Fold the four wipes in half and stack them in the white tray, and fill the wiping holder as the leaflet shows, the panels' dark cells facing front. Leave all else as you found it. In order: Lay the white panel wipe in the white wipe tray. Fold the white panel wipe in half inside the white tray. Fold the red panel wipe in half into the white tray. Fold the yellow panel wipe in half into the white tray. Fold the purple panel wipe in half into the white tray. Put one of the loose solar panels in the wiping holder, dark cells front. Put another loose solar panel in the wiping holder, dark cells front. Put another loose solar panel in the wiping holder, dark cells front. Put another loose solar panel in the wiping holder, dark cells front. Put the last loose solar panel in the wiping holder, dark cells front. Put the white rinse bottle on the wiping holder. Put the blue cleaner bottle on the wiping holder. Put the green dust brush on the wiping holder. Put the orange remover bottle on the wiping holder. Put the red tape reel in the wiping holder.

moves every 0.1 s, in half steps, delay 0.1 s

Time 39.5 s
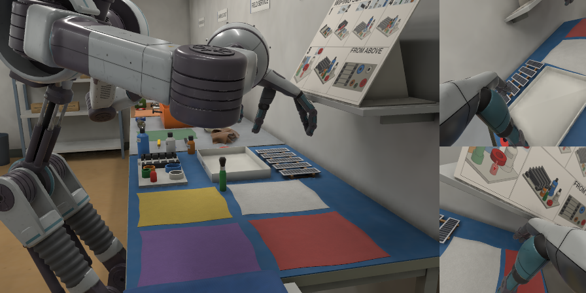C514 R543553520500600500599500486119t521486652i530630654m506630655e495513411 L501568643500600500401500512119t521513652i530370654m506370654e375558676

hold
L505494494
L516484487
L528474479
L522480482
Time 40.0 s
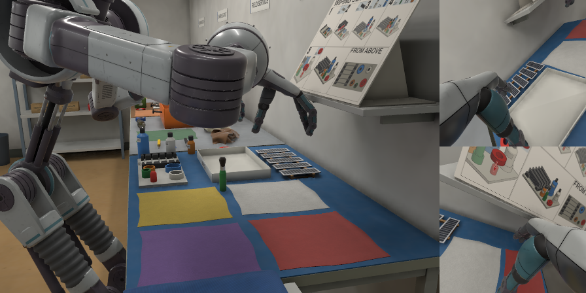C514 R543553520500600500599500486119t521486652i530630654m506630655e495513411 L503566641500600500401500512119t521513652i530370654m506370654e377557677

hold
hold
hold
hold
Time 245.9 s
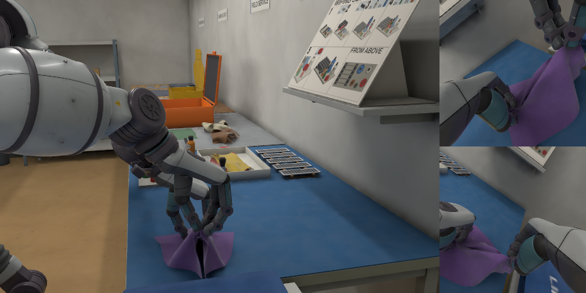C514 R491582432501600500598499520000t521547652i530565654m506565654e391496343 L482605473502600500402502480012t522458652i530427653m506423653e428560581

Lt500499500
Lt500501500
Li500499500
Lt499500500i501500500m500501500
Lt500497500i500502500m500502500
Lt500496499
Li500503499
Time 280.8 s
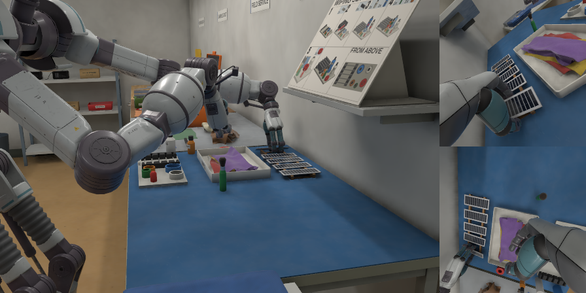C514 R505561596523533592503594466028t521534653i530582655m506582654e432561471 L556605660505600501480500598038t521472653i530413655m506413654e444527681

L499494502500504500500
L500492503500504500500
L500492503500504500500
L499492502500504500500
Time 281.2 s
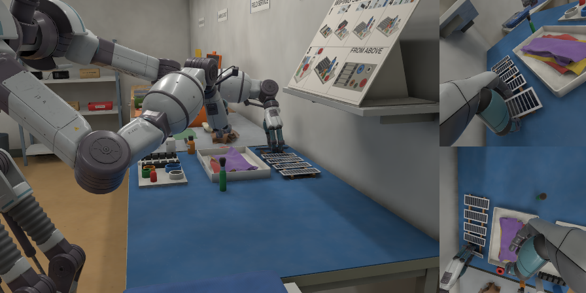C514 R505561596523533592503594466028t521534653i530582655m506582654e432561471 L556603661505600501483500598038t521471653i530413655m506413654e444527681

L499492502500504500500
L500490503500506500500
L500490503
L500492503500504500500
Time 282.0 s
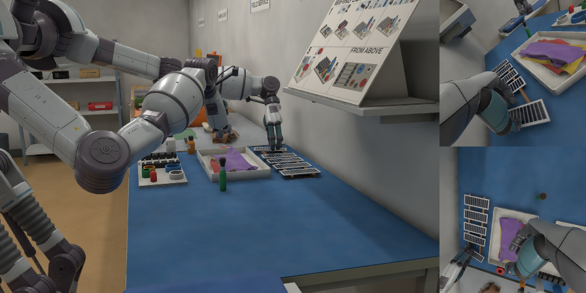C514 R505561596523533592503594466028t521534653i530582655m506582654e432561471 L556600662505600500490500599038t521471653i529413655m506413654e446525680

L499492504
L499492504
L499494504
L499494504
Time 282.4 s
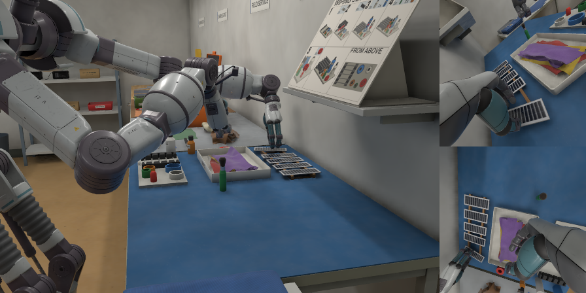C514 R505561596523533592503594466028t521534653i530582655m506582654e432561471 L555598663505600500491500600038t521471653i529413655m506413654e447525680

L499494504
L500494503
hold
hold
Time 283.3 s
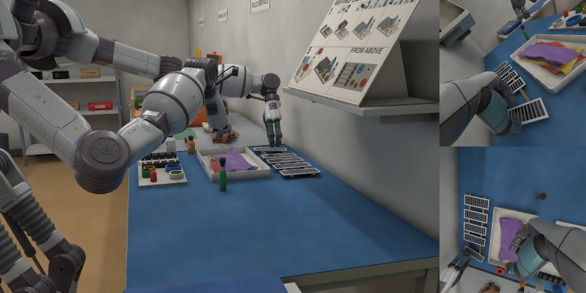C514 R505561596523533592503594466028t521534653i530582655m506582654e432561471 L555597664505600500493500600047t521475653i530408655m506409654e447524680

L500504500500512503500
L499504504499512504500
L500502503499512504500
L499504502500510503500
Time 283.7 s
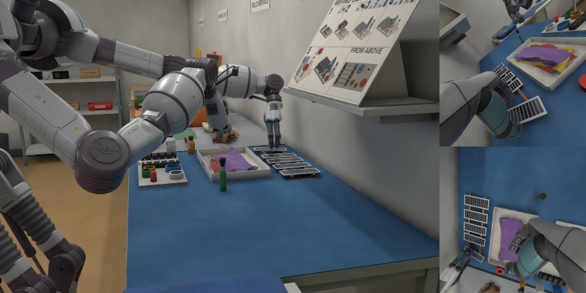C514 R505561596523533592503594466028t521534653i530582655m506582654e432561471 L555598664502600499503501600059t521482653i530402655m506402654e453523673

L500504500502510504500
L500502503502512504500
L502502501500512503500
L500504503500510503500
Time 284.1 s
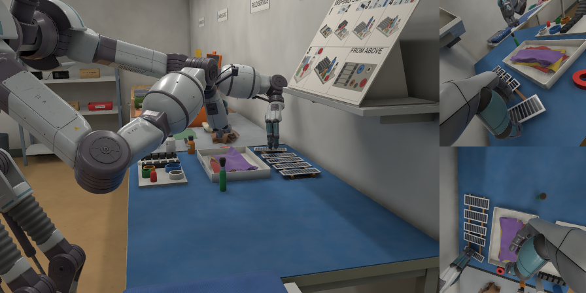C514 R505561596523533592503594466028t521534653i530582655m506582654e432561471 L555599665500600498511502599060t521482653i530402655m506402654e458521665

L502502501500508503500
L500500500500506503500
L498500499500504503500
hold
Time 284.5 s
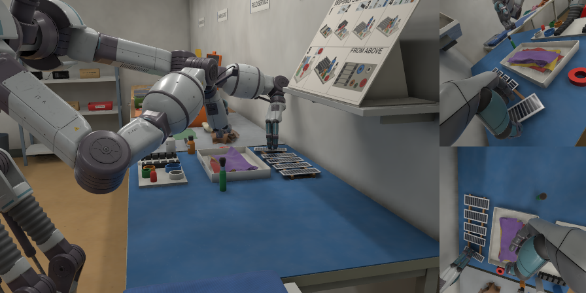C514 R505561596523533592503594466028t521534653i530582655m506582654e432561471 L555599665498600498515503599060t521482653i530402655m506402654e465519655

hold
hold
hold
hold
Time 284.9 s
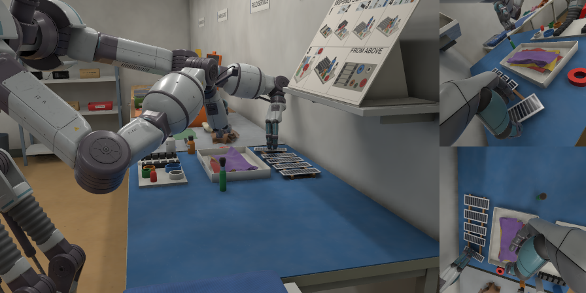C514 R505561596523533592503594466028t521534653i530582655m506582654e432561471 L554599665498600498516502599060t521482653i530402655m506402654e465518654

R500498500 L502496501e488506521
R500496500 Le479516542
Re512514502 L499498502e473526555
Re515520504 Le474530554
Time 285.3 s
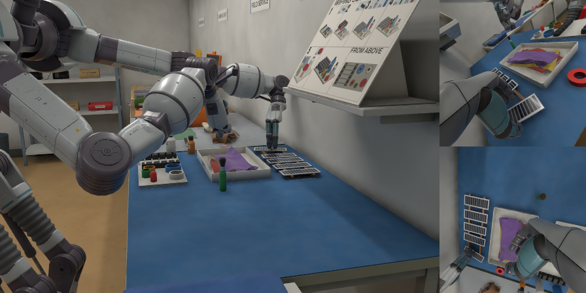C514 R505561596523533592503594466028t521534653i530582655m506582654e433563471 L555599665498600499516502599060t521482653i530402655m506402654e462521661

Re517524504 Le478532549
Re519528505 L501500498e483532543
R501500498e519526505 Le487530536
Re515522504 L500500500e490526525
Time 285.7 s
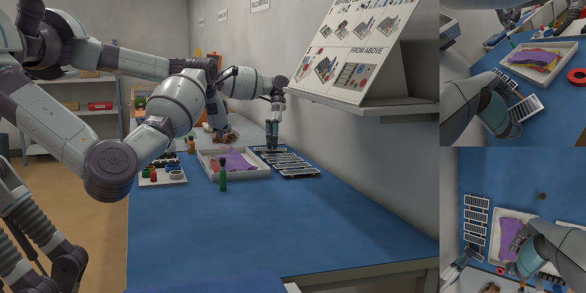C514 R505561596523533592503594466028t521534653i530582655m506582654e436567472 L555599665498600499515502599060t521482653i530402655m506402654e459526669

R500500500e512516504 L500500500e495518516
Re506510502 L500502500500500500500e498510509
L498502499
hold
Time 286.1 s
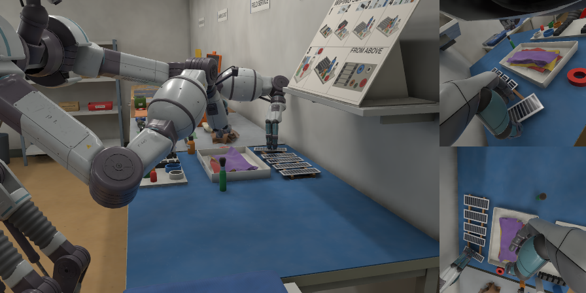C514 R505561596523533592503594466028t521534653i530582655m506582654e439571473 L555599665498600499516501599060t521482653i530402655m506402654e457530673

hold
hold
L500506500
L500510500498500499500
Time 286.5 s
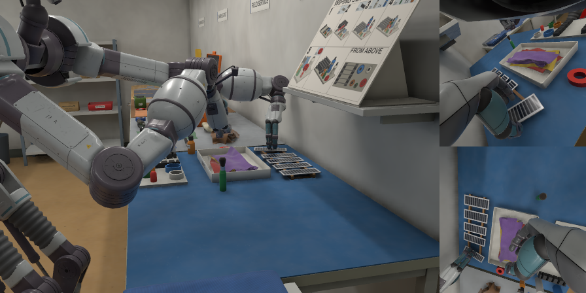C514 R505561596523533592503594466028t521534653i530582655m506582654e439571473 L555599665498600499515502599060t521482653i530402655m506402654e457531673

L499516502500500497500
L499518502500500497500
L499518502500500497500
L500514500500500497500
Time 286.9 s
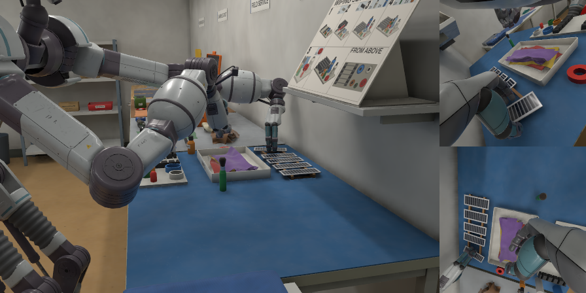C514 R505561596523533592503594466028t521534653i530582655m506582654e439571473 L554603665500600498515502599060t521482653i530402655m506402654e456532674

L500512500
L500510500
hold
L500504500
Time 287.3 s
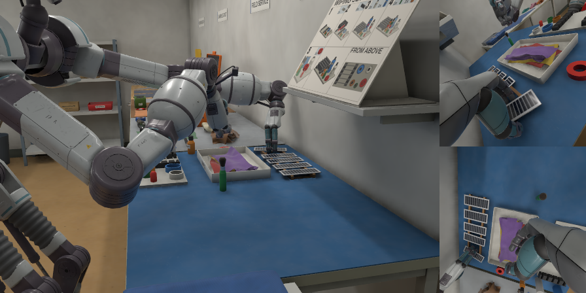C514 R505561596523533592503594466028t521534653i530582655m506582654e439571473 L554604665501600498515502599060t521482653i530402655m506402654e456533673

hold
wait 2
L498502499t500495500i500503500m500503500
Lt500493500i500505500m500505500
Li500505500
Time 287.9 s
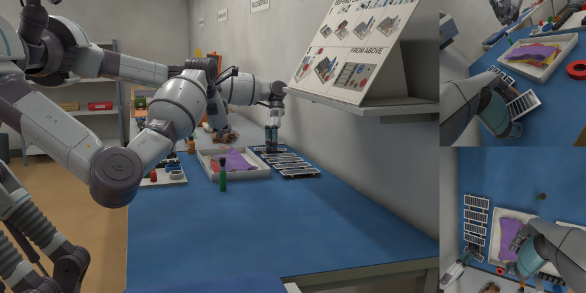C514 R505561596523533592503594466028t521534653i530582655m506582654e439571473 L554605665501600498515502599058t521481653i530403655m506403654e456533673

Lt500496500i500505500m500505500
Lt500499500i500501500m501500500
Lt500495500i500502500m500500499
Lt500494499
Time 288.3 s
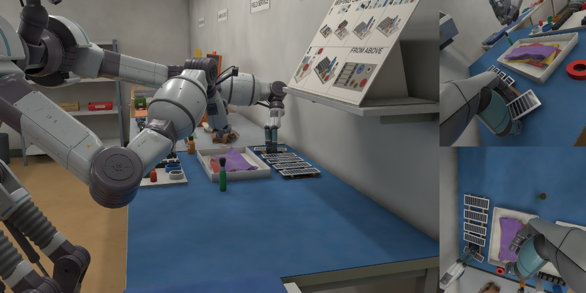C514 R505561596523533592503594466028t521534653i530582655m506582654e439571473 L554605665501600498515502599050t521477653i530407655m506407654e456534674

Lt500494499i500504499m500502500
Li500505499m500503500
hold
Lt501494499
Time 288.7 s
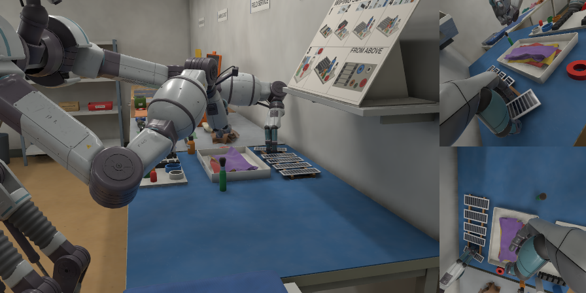C514 R505561596523533592503594466028t521534653i530582655m506582654e439571473 L554605665501600498515502599048t521476653i530408654m506407654e456534674

hold
hold
hold
L500496500
L500492500
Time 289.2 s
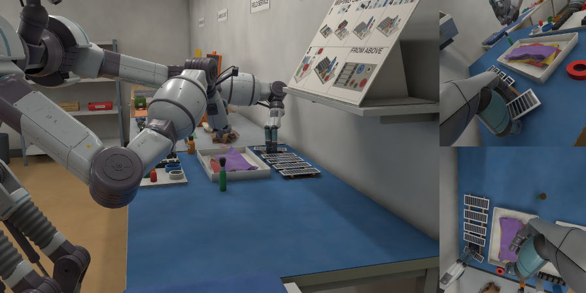C514 R505561596523533592503594466028t521534653i530582655m506582654e439571473 L554605665501600498515502599048t522476653i530408654m506407654e456534674

L500490500
L500492500
L500494500
hold
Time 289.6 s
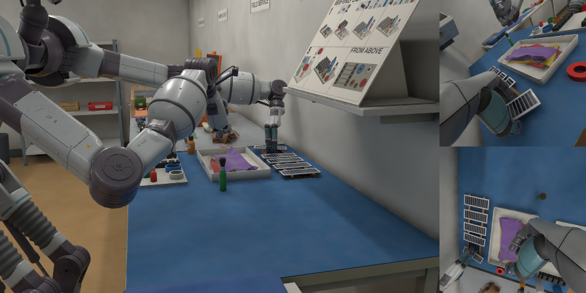C514 R505561596523533592503594466028t521534653i530582655m506582654e439571473 L554603665501600498515502599048t522476653i530408654m506407654e456533674

hold
hold
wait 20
R502500501 L496494499
R502500501498498499500 L494484498
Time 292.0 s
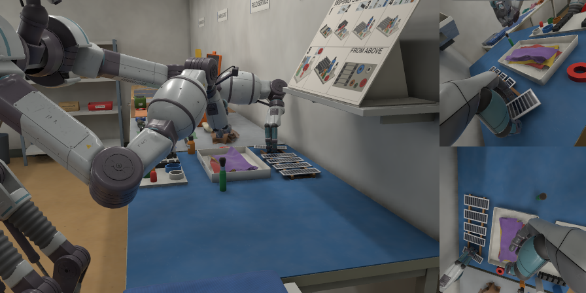C514 R505561596523533592503594466028t521534653i530582655m506582654e439571473 L554603665501600498515502599048t522476653i530408654m506407654e455533675

L491474498
R500500503497498497500 L487468494
R502500501497496497500 L482464491496500499500
R502500501497496497500 L478462482493498499500
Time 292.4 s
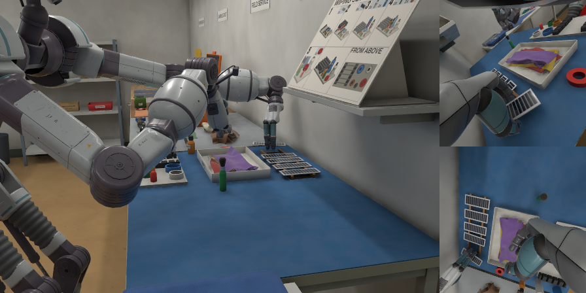C514 R506561596522534592505593464028t521534653i530582655m506582654e440570473 L552597664501600498515501599048t522476653i530408654m506407654e451532681

R502500501497496497500 L474462471491496498500
R500500503 L473464463490494497500
R500500503500498497500 L472462462487494497500e455494543
R502502501498496496500 L470462460485494496500
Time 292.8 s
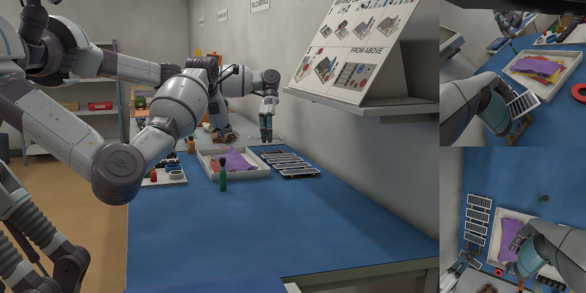C514 R506561597520535592507593463028t521534653i530582655m506582654e440569473 L547589657503600493512507599048t522476653i530408654m506407654e442531690

R502500501497496497500 L471462459485494496500
R502500501497496497500 L471464459487494497500
R502500501497496497500 L471462459487494497500
R502500501497498497500 L473462460485494496500
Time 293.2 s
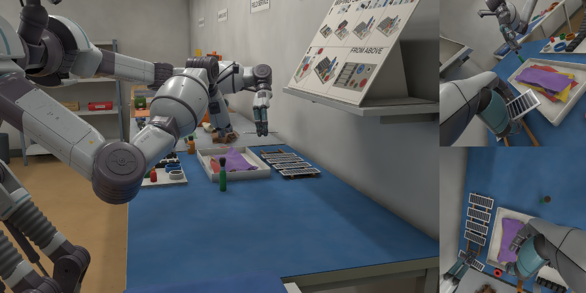C514 R506561597518536591510592462028t521534653i530582655m506582654e441568473 L541581648507599485508515599048t522476653i530408654m506407654e433530697

R500500503497498497500 L470462460485494496500
R500500503497496497500 L470464460485494496500
R502500501498496496500 L471468459487494497500
R502500501498496496500 L471472456485492496500e467488525
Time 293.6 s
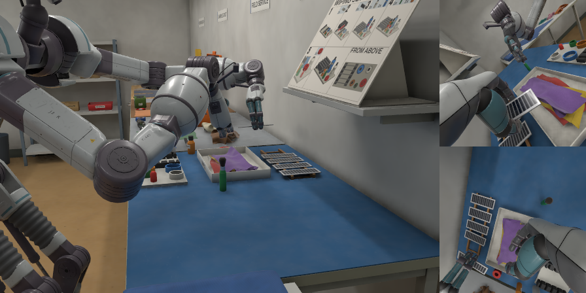C514 R506561597517538591513591460028t521534653i530582655m506582654e442567473 L536574641510597477505522597048t522476653i530408654m506407654e428529702

R502502504497496497500 L468480454485492496500e460488527
R502500504497496497500 L464484453484492495500e461490525
R500500503497496497500 L463488450483494496500e465496521
R502500501495496496500 L465486451484494495500e465492521
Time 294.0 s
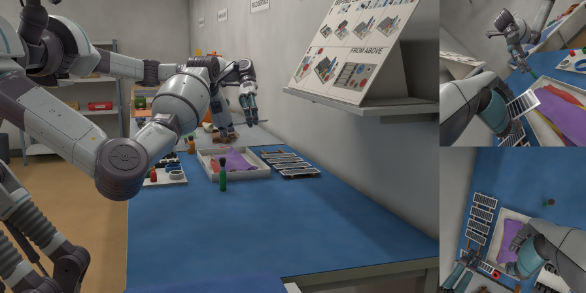C514 R506562598515539591516590459028t521534653i530582655m506582654e442566473 L528569629515593468500533595048t522476653i530408654m506407654e418527708

R503502503495496496500 L466486450484492495500
R503500503498496496500 L467486452485492496500
R502500501498496496500 L472490462487494497500
L480492474490496497500
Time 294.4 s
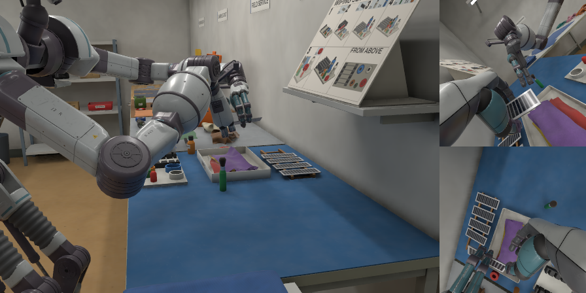C514 R507562598513541590520588457028t521534653i530582655m506582654e443565474 L522566620520590460496541591048t522476653i530408654m506407654e413525711

R502500501 L491496485
hold
hold
hold
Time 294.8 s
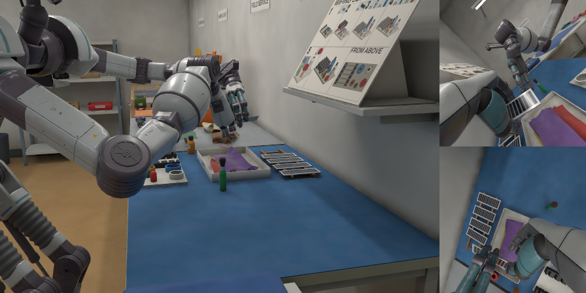C514 R507562599513541590521588457028t521534653i530582655m506582654e443565474 L519565616522588457495545589048t522476653i530408654m506407654e410525713

R500500503499498502500
R502502510499496504500
R505504517498496506500
R504506521498496506500
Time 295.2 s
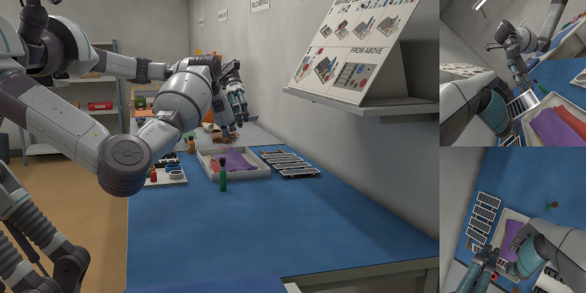C514 R507562600510542590520588457028t521534653i530582655m506582654e445564476 L519565616522588457495545589048t522476653i530408654m506407654e410525713

R504506521498496506500
R503506518
R503506515500500503500
R501506514 L498500499
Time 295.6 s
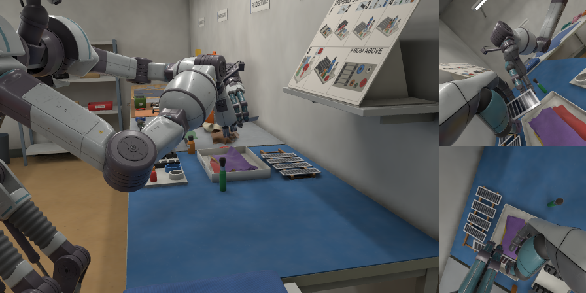C514 R508563604507544590518588456028t521534653i530582655m506582654e446563480 L520565616522588457495545589048t522476653i530408654m506407654e411525713

R501506514500500500500
R501506514
R501506511
R499504507
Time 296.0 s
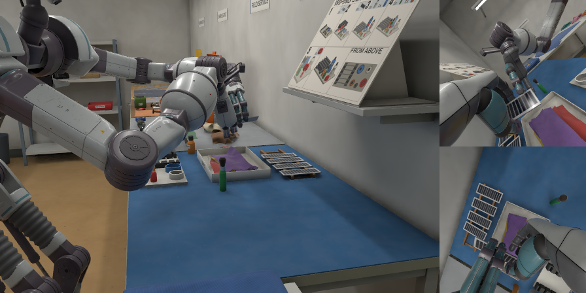C514 R508565607507543590518588456028t521534653i530582655m506582654e446563482 L519565615522588457495545589048t522476653i530408654m506407654e410525713

R500502503
hold
R500500500
hold
Rt500501500i500498500m500498500
Rt500505500i500495500m500495500
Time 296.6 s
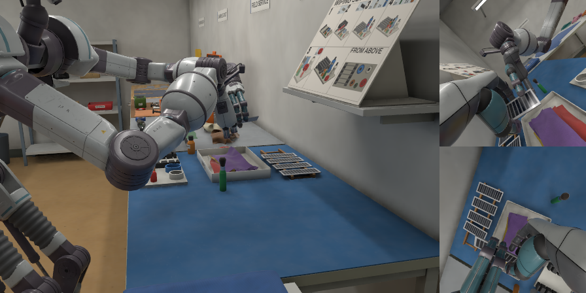C514 R508565608507543590518588456028t521534653i530582655m506582654e446564483 L519565616522588457495545589048t522476653i530408654m506407654e410525713

Ri500495500m500495500
Rt500504500i500495500m500495500
Rt500504500i500495500m500495500
Rt500504500i500495500m500495500
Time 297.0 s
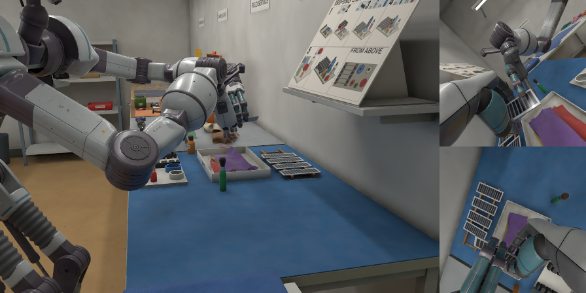C514 R508565608507543590518588456016t522539653i530576655m506576655e446564483 L519565616522588457495545589048t522476653i530408654m506407654e410525713

Rt500504500i500494500m500495500
Rt500504500i500494500m500495500
Rt500504500i500494500m500495500
Rt500504500i500494500m500495500
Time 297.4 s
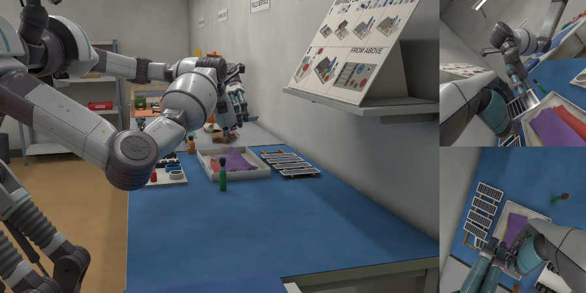C514 R508565608507543590518588456005t522544653i530569655m506569655e446564483 L519565616522588457495545589048t522476653i530408654m506407654e410525713

Rt500504500m500496500
Rt500503499i500497498m500499499
Rt501510497i499493497m500498498
Rt501516494i499489495m500496497
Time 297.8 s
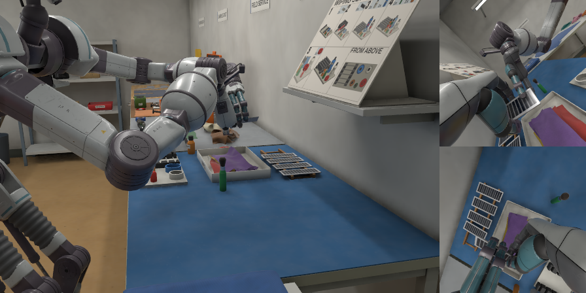C514 R508565608507543590518588456000t522546654i530566655m506566654e446564483 L519565616522588457496545589048t522475653i530408654m506407654e410525713

Rt502517494i499489496 Lt500495500
Rt502517494m500494498 Lt500497500i500502500
Ri500489496 Lt500499500i500501500
Lt500501500i500499500m500499500
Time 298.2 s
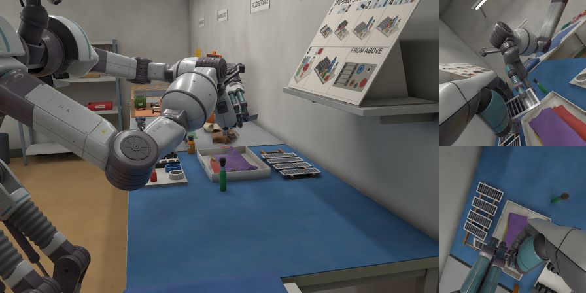C514 R508565608507543590518588456000t521547653i530565655m505566654e446564483 L519565616522588457495545589045t521474653i530409654m506408654e410525713

Rt502517494m501494497
Lt500502500i500499500m500498500
Li500499500m500498500
Lt500504500i500497500m500497500
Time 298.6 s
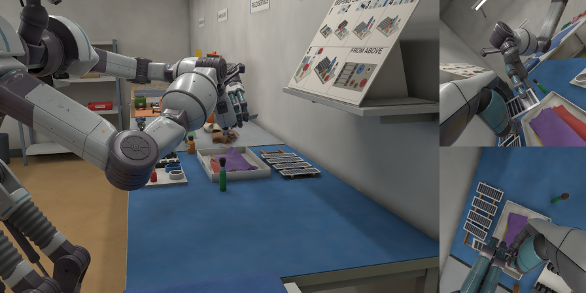C514 R508565608507543590518588456000t521547653i531565655m506566654e446564483 L519565616522588457495545589048t521475653i530407654m506407654e410525713

Lt500507500i500493500m500493500
Lt500507500
Lt500505500
hold
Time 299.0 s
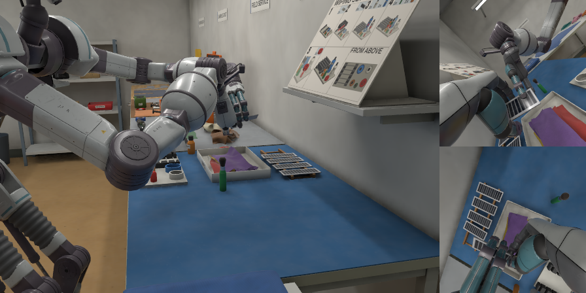C514 R508565608507543590518588456000t522547653i531565655m506566654e446564483 L519565616522588457495545589062t521482653i530401654m506400654e410525713

hold
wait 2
L499492504
R501498498 L500484510
R500498497 L499474514
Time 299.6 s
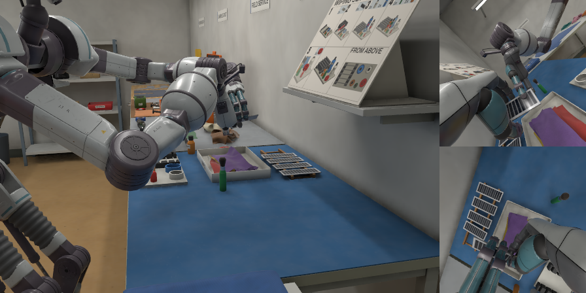C514 R508565608507543590518588456000t522547653i531565655m506566654e446564483 L519564616522588457495545589063t521484653i530400654m506400654e410524713

R498498496e502492491 L500468516
R494498498497494497500e505490491 L503472515
R488498498495490493500 L510484516503500503500
R481500505490484490500 L517502514507500503500
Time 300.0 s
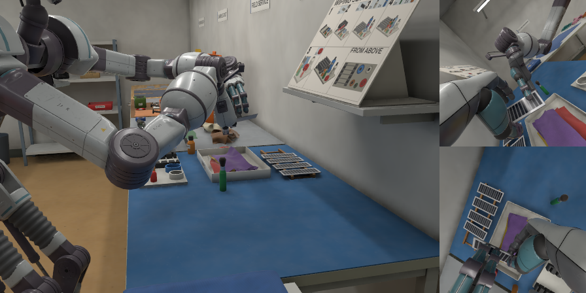C514 R507565607505545589520587455000t522547653i531565655m506566654e447562482 L520558619522588457495545589063t521484653i530400654m506400654e409522714

R477498507487478487500 L526512513507500503500
R472498509486476486500 L528516510507500503500
R472502509487476484500 L527516511509498505500
R472498509487476484500 L527514511509498505500
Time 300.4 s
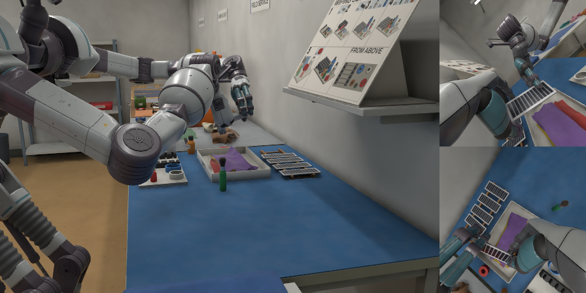C514 R502565608496552585535580452000t522547653i531565655m506566654e448559481 L525561622519590462494540591063t521484653i530400654m506400654e413524711

R471498507487476484500 L527514511509498505500e524504486
R472498509487476484500 L527516511507500503500e524502486
R474500507486476486500 L527514511509500502500
R472500509486476486500 L527518511510500503500
